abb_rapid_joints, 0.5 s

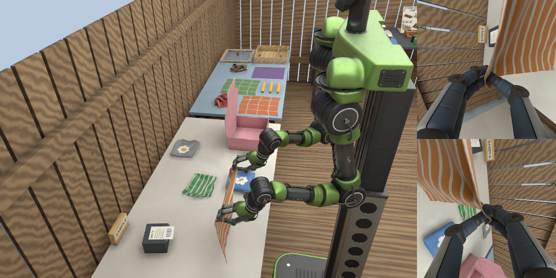R joints -46 -10 122 -14 -98 42, 447 -5 320, 86 0 -51, 51 0 86, 0, tips 0 -4 145, 12 1 147, -12 3 146. L joints 24 -22 131 8 -92 -23, 448 314 320, 86 -1 -51, -51 0 -86, 0, tips 0 6 145, 12 -2 147, -12 -2 147. Torso joints 835. Base. Camera 214 1161 1299, 24 -79 -56, -97 -24 -7
T_ROB_R: MoveAbsJ [-45.9,-10.3,122.4,-14.1,-98.0,42.2], vmax, fine, tool0;
T_ROB_R: g_MoveTo 0.0;
T_ROB_R: Set_thumb [0.0,-4.2,145.1];
T_ROB_R: Set_index [11.5,1.4,147.4];
T_ROB_R: Set_middle [-11.5,2.6,146.4];
T_ROB_L: MoveAbsJ [24.1,-21.8,131.5,8.3,-92.0,-22.7], vmax, fine, tool0;
T_ROB_L: g_MoveTo 0.0;
T_ROB_L: Set_thumb [0.0,5.5,145.3];
T_ROB_L: Set_index [11.5,-1.8,146.7];
T_ROB_L: Set_middle [-11.5,-2.0,147.2];
Set_torso [835.2];
Set_base [0.0,0.0,0.0];

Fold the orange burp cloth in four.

T_ROB_R: MoveAbsJ [-42.9,-9.1,115.8,-10.2,-95.6,40.9], vmax, fine, tool0;
T_ROB_R: Set_thumb [0.0,21.0,129.2];
T_ROB_R: Set_index [11.5,-20.1,134.6];
T_ROB_R: Set_middle [-11.5,-16.7,135.7];
T_ROB_L: MoveAbsJ [21.9,-19.4,124.4,5.9,-91.2,-21.2], vmax, fine, tool0;
T_ROB_L: Set_thumb [0.0,-19.9,130.1];
T_ROB_L: Set_index [11.5,17.6,135.8];
T_ROB_L: Set_middle [-11.5,18.7,136.1];
